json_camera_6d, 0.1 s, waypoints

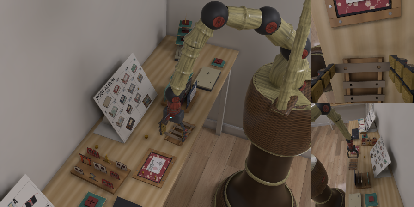R 91 162 1881, 2 74 67, -86 -33 39, 103. Base. Camera 1447, -1 -74 -67
{"arm": {"position": [0.091, 0.162, 1.881], "rotation": [-0.512, 0.587, -0.627, -0.859, -0.333, 0.389], "gripper": 0.103}, "base": [0.000, 0.000, 0.000]}

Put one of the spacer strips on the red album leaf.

{"arm": {"position": [0.078, 0.174, 1.856], "rotation": [-0.530, 0.580, -0.619, -0.848, -0.346, 0.401], "gripper": 0.090}, "base": [0.000, 0.000, 0.001]}
